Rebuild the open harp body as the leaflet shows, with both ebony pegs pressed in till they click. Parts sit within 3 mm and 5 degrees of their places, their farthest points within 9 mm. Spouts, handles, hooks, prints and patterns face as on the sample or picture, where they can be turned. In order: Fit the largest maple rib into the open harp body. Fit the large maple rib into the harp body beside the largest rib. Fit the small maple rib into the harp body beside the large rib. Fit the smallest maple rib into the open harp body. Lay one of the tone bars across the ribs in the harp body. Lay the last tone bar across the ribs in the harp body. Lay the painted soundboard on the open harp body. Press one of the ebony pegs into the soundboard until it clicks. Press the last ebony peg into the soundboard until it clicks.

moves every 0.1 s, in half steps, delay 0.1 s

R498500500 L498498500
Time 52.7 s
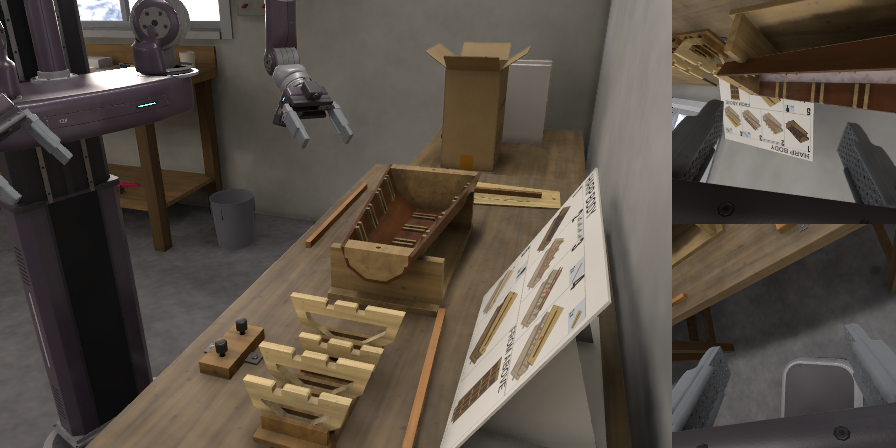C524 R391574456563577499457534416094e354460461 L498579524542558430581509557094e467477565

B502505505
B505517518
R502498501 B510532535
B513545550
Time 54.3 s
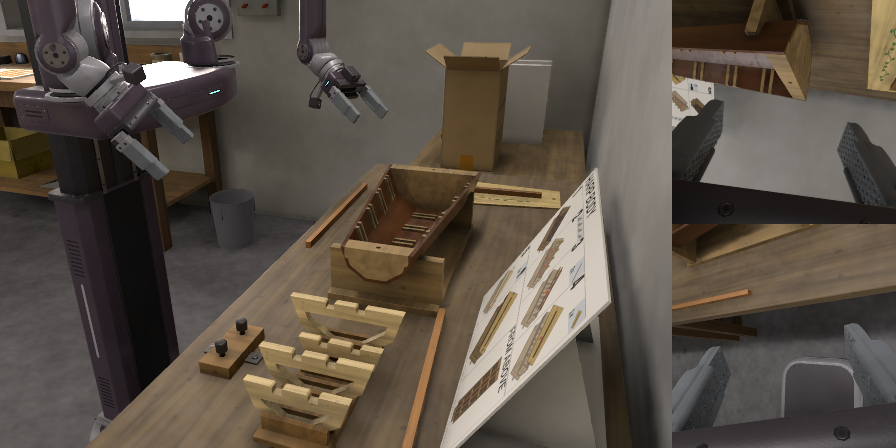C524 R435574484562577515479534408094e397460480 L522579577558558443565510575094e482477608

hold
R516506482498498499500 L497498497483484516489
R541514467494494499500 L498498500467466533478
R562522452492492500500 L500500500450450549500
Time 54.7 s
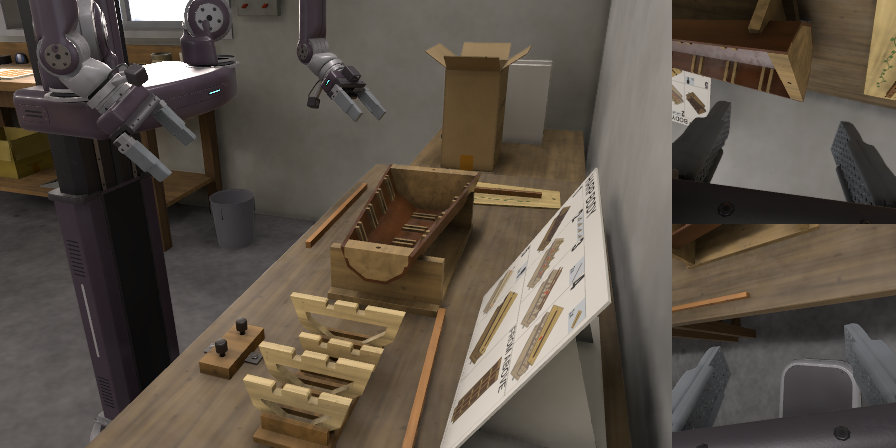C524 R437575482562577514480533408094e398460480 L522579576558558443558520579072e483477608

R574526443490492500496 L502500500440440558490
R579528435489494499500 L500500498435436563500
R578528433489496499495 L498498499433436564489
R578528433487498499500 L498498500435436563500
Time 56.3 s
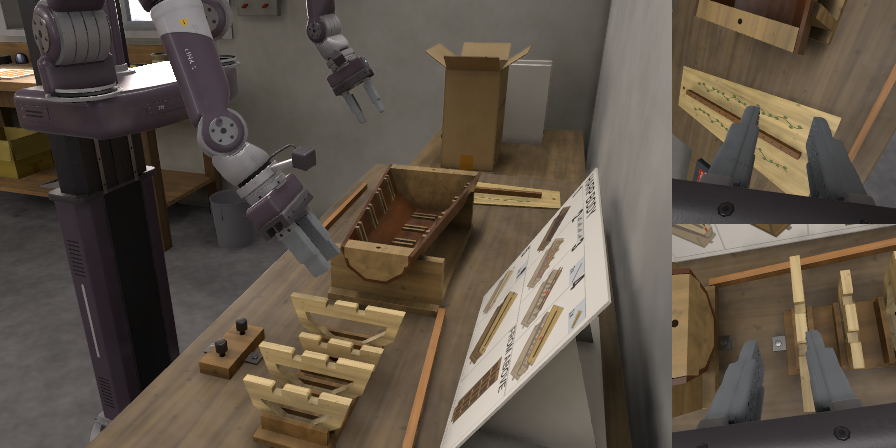C524 R502600428560579485471504404030e438494462 L524580580547584474416551516040e480464595

R534508469493510498500 L501496512526482522500
R518502481 L503494512522478521500
R505500495 L505492513517474520500
L505490511512472522500
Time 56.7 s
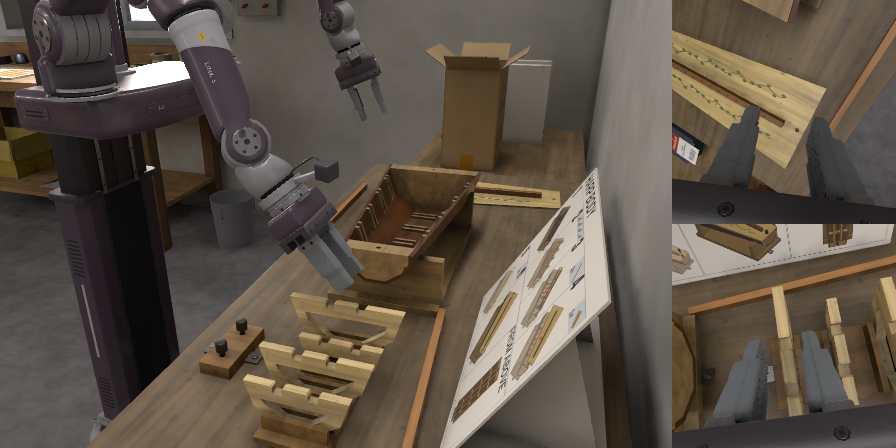C524 R508602423559578479466501406030e442501462 L525579582534594495407534510040e477462588

L505488513509470520500
Re504502499 L509490512502468518500e507512494
L513492509496468516500
L512490507488468511500
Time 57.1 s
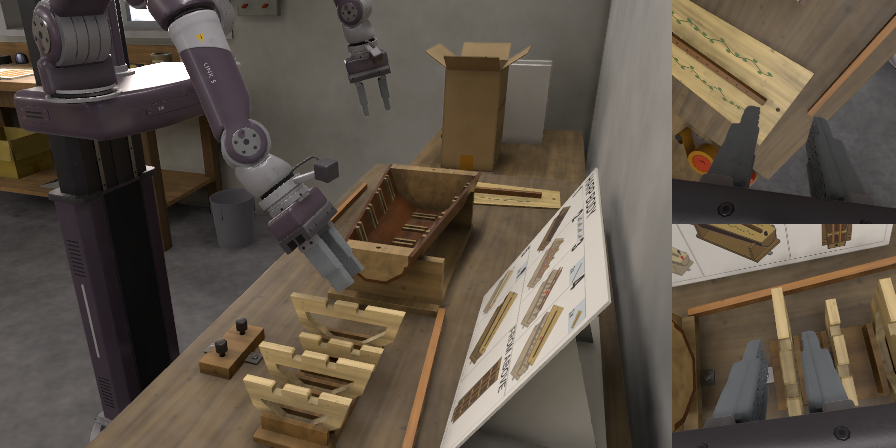C524 R508602423559578479466500406030e442501462 L527578584520598505403521490040e475464586

L512488505482470509500
L511490503475474506500
L511490501470478503500
L513490501469478499500
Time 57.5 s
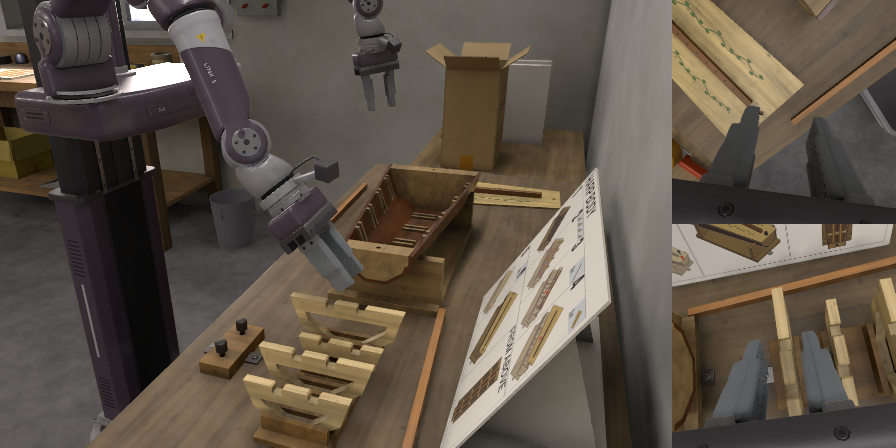C524 R508602423559578479466500406030e442501462 L529576585514599494406511468040e478464589

R498498500 L515490501468478497500
L515488501468480494500
L514486499467482492500
L516486498468484487500
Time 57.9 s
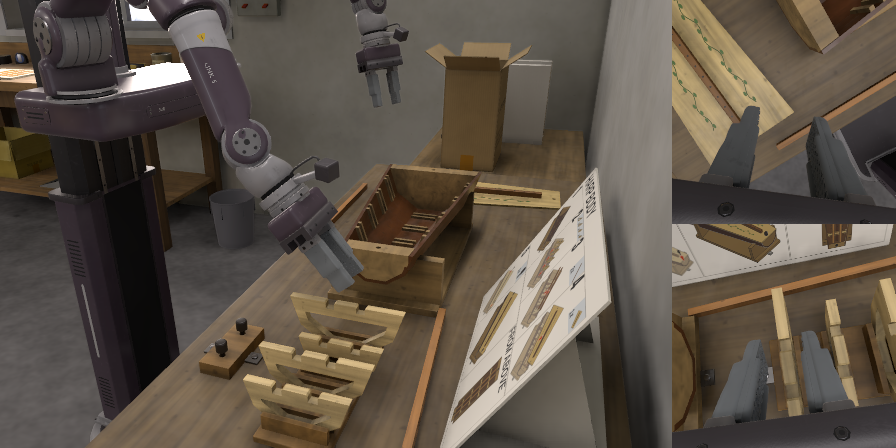C524 R508602423559578479466500406030e442501462 L533574585519595474412504452040e478465595

L516488500467486483500
L516486500469488481500
L515486501469488481500
L515486501471488482500
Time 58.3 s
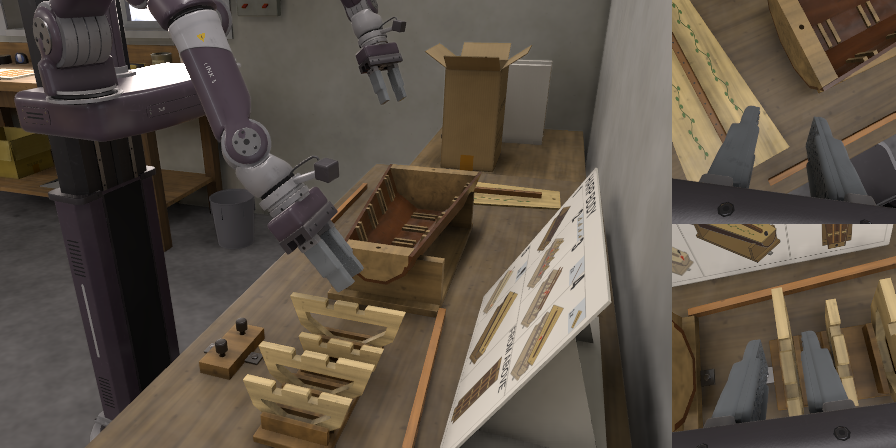C524 R508602423559578479466500406030e442501462 L536571585532584456418502443040e476468601

L513486503475488483500
L509488502480490486500
L504492501485494489500
L502496501492496494500
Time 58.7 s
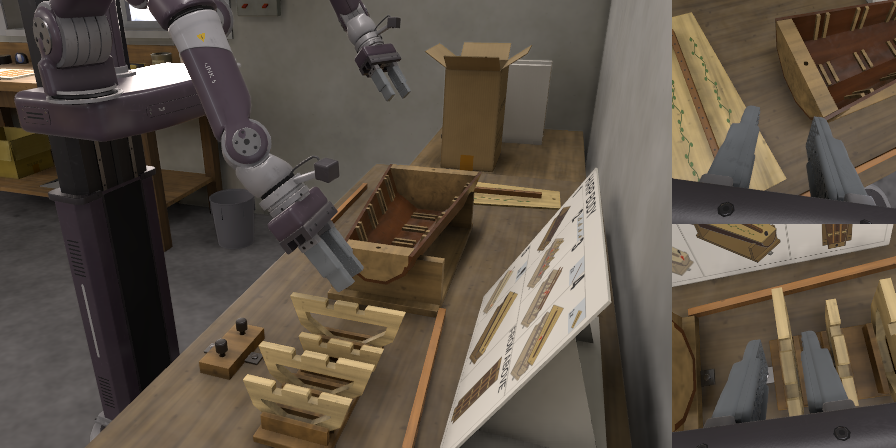C524 R508602423559578479466500406030e442501462 L539569585544572446423500437040e475471605

L500498500
hold
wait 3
R496498501 L496496501
R496496501
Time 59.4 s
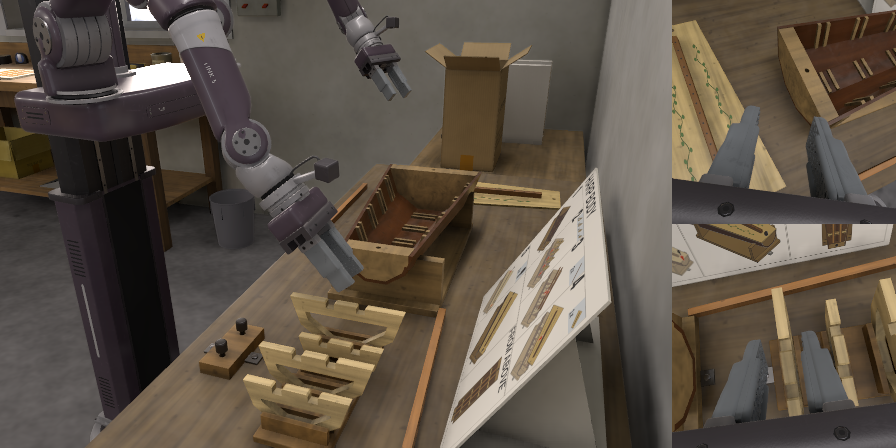C524 R508602423559578479466500406030e442501462 L539569585546570445423500436040e475472606

hold
L496498501
hold
hold
R497516503500500502500
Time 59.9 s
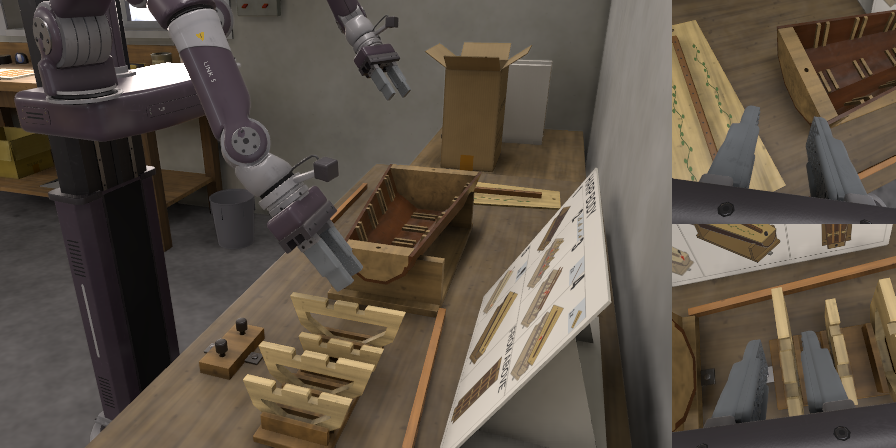C524 R508602423559578479466500406030e442501462 L539569585546570445423500436040e474472606

R497534505
R499542504
R499540502
R498536500
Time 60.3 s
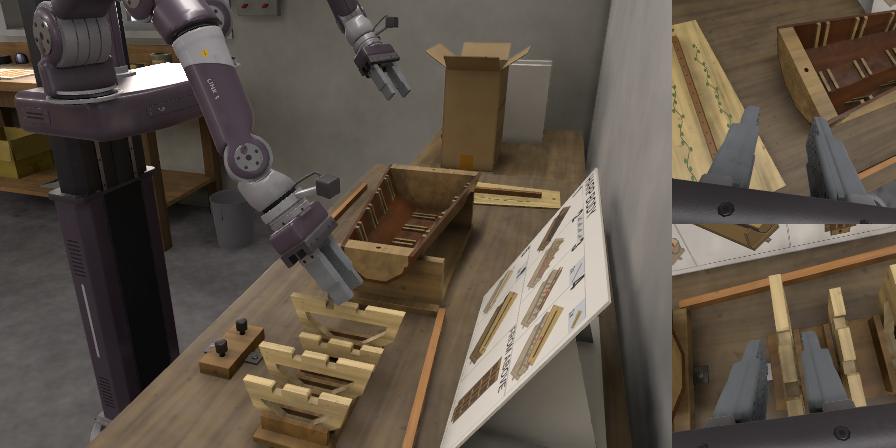C524 R508609423558578479466500406030e443506462 L539569585546570445423500436040e474472606

R498528500
R496516501
hold
R498498500
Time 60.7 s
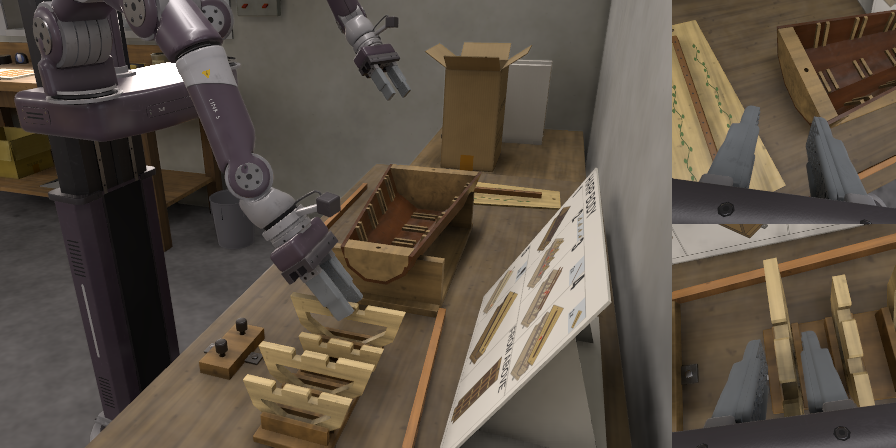C524 R508614424559578479466500406030e444511461 L539569585546570445423500436040e474472606

R498498500500500500470
hold
R498498500
hold
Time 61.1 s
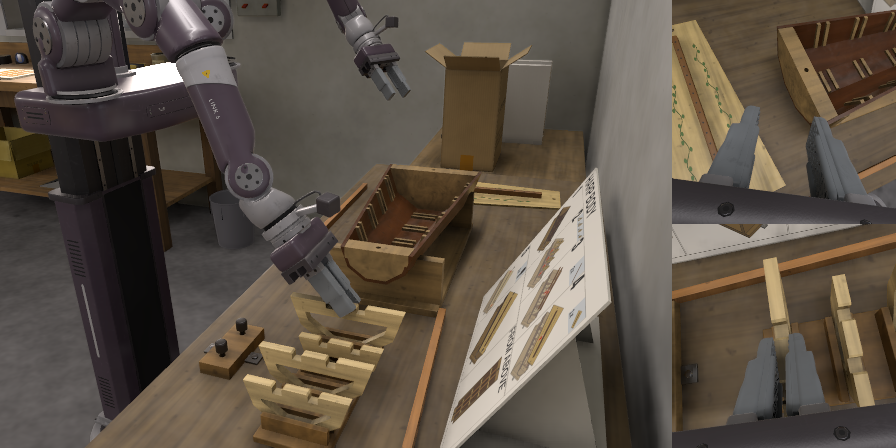C524 R508614424558578479466500406010e444512461 L539569585546570445423500436040e474472606

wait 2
R498472500
R498446500
R498416500
R499398504
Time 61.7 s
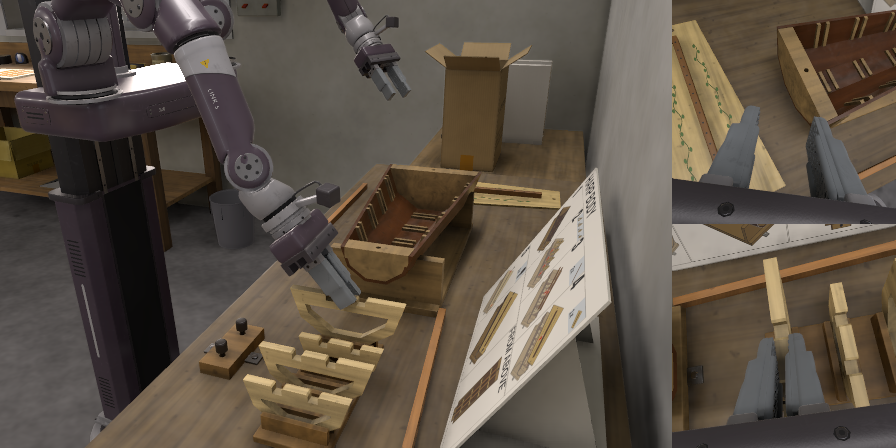C524 R508609423559578479466500406010e443507462 L539569585546570445423500436040e474472606

R502390510
R505396521
R516424550
R529454577
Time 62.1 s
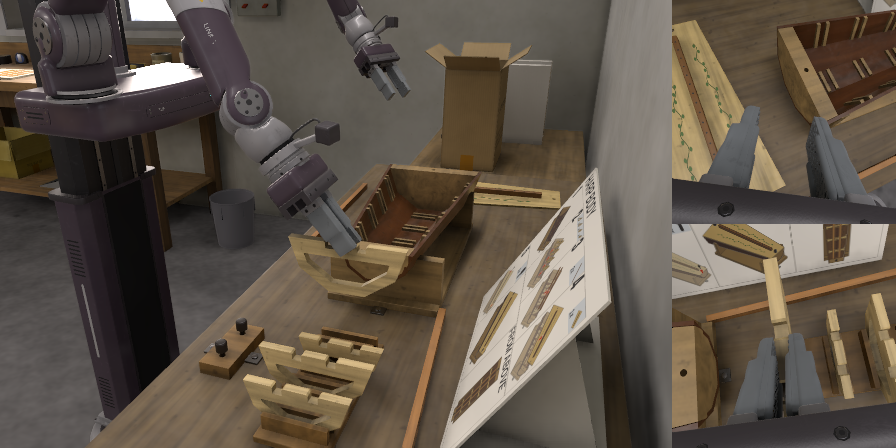C524 R509588425559578479466500406010e441489465 L539569585546570445423500436040e474472606

R536478596
R538490604
R536498606
R536500606
